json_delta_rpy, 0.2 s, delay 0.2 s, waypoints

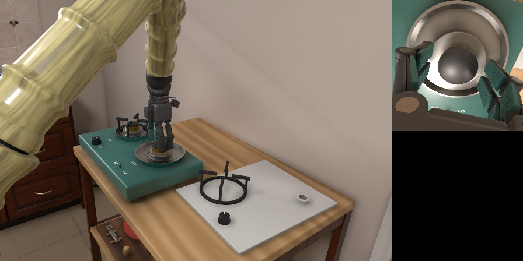R 750 -10 117, -1 -1 -100, -41 -91 1, 80. Camera 19 -689 602, 74 53 -40, 60 -80 3

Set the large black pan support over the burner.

{"arm": {"position": {"x": -0.4, "y": -2.2, "z": 15.7}, "rotation": {"roll": -0.1, "pitch": 0.1, "yaw": 0.0}}}
